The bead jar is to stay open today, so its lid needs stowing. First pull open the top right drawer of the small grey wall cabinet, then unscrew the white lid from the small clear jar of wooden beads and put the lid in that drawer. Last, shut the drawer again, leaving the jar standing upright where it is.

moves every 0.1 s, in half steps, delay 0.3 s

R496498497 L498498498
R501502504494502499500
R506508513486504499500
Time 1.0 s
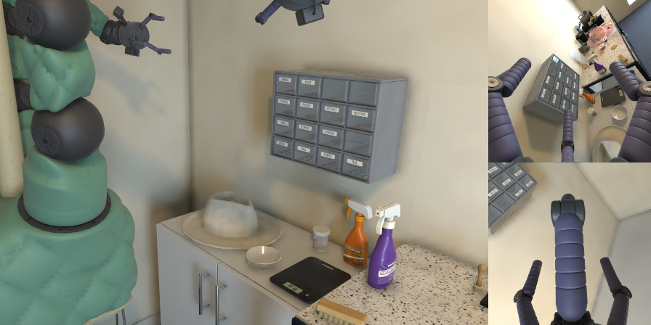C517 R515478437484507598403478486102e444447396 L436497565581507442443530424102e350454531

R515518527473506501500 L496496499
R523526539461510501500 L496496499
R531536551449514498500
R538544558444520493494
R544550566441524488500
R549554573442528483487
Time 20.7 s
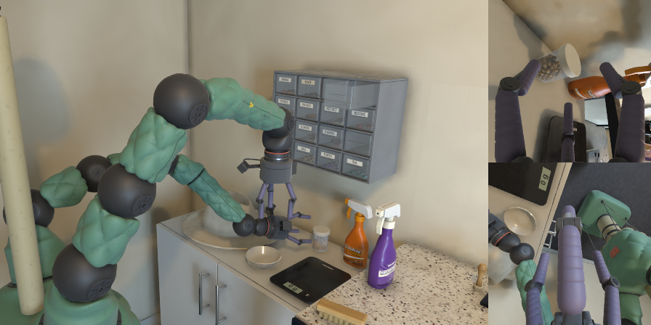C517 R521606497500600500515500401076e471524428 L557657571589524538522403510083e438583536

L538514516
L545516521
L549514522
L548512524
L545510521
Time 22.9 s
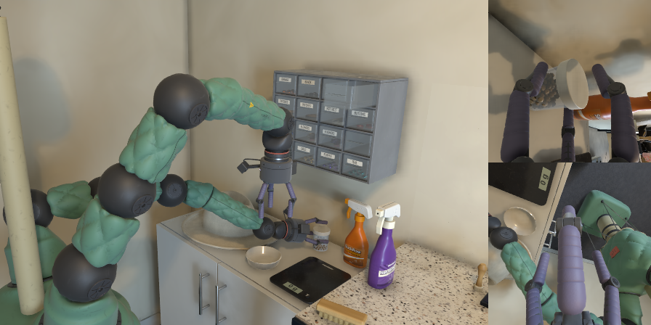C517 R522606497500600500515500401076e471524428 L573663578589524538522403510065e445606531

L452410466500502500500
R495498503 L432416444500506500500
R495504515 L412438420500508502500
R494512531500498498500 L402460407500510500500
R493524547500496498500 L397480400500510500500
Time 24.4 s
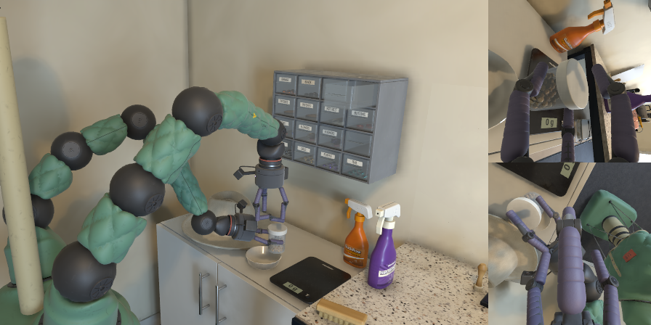C517 R519618519500600500522500402073e476531445 L527642535593524526524403507065e424554529

R495506515500498498500 L483498482
hold
hold
hold
hold
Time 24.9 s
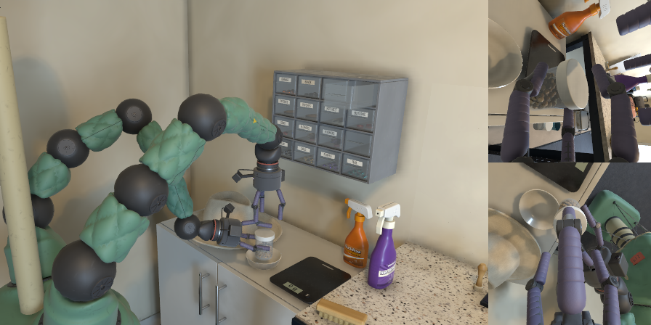C517 R518623527500600500525500403073e478536453 L519642527594525523524403506065e422549526

hold
R498496498
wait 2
R498496498
hold
R498504500500502500500
R496518499500504500500
R496536499500508500500
R494552499500510500500
R496556499500510500500
R494554499500510500500
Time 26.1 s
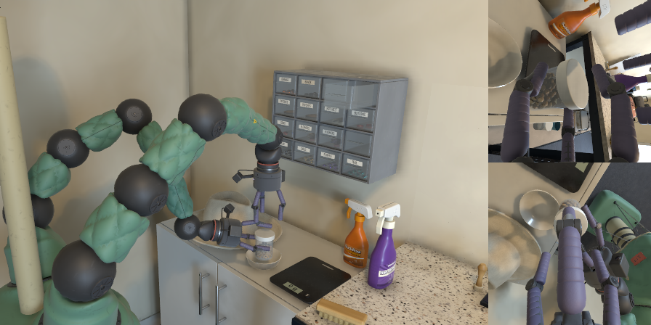C517 R519624527500600500524500403073e478536453 L519642526594525523524403506065e422549526

R496542499500508500500
R494528499500506500500
R496516499
R498506500500502498500
R498502500500502498478
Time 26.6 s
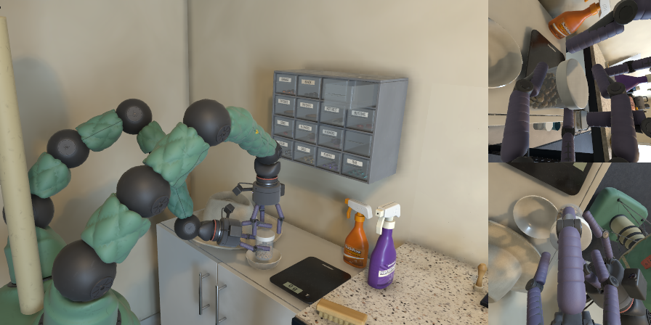C517 R518635527500600500517500401073e480539455 L519642526594525523524403506065e422549526

R498500500
hold
hold
hold
hold
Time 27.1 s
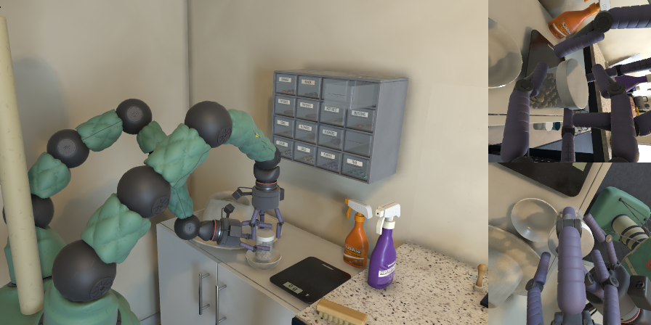C517 R518638527501600500515500401072e481540456 L519642526594525523524403506065e422549526

hold
hold
R498498500500454500500
R498498500500408500500
R498498500500370500500
R498496500500358500500
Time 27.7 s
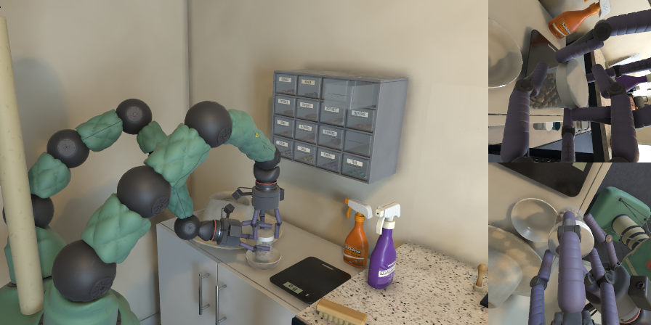C517 R518638527501600500515500401061e481540456 L519642526594525523524403506065e422549526

R498496500500356500500
R498496500500362500510
R498498500500402500507
R498498500500446500500
hold
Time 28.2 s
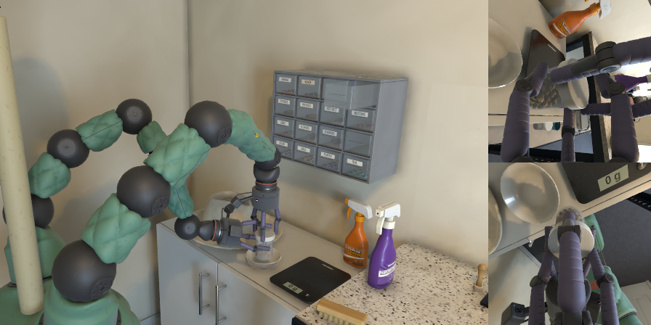C517 R518638527501600500582500443061e481539456 L519642527594525523524403506065e422549526

R496496499498504500500
R496496499500546500500
R498496500500592500500 L498496500
R498496500500626500500
R498496500500640500500
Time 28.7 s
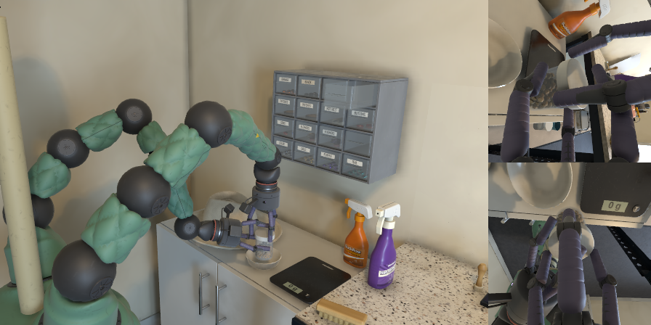C517 R518638527500600501598500483068e481540456 L519642526594525523524403506065e422549526

R498496500500642500500
R498496500500634500500
R498496498500600500500
R496498497500560500483
hold
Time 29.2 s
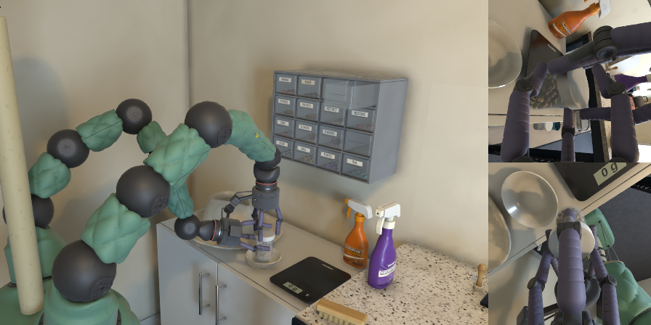C517 R518638527500600500556500417068e481540456 L519642526594525523524403506065e422549526

R498498500500504500500
hold
R498496500500488500500
R496496499500452500500
R496496499500408500500
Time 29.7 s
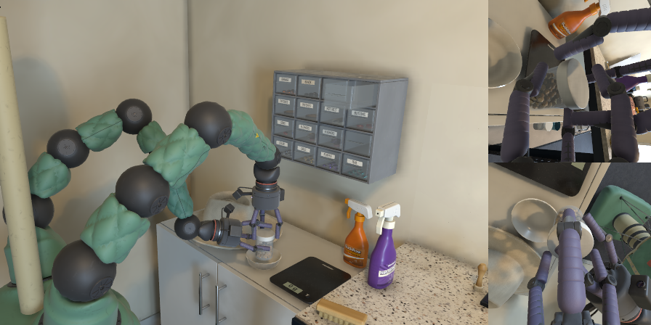C517 R518638527500600500513500401068e480540456 L519642526594525523524403506065e422549526

R496496499500374500500
R498496500500360500500
R498496500500358500500
R498496500500364500510
R498496500500402500507
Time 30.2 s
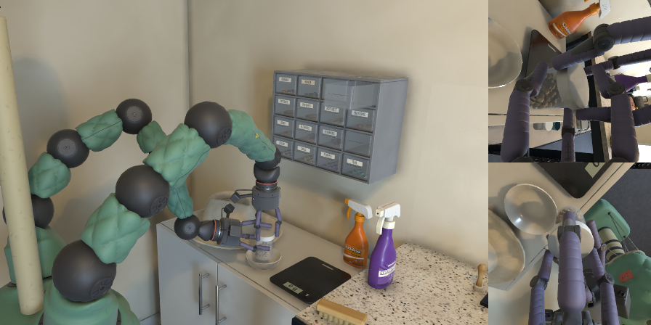C517 R518638527500600500553500415061e480540456 L519642526594525523524403506065e422549526

R498496500500446500500
hold
hold
hold
R498498500500508500500
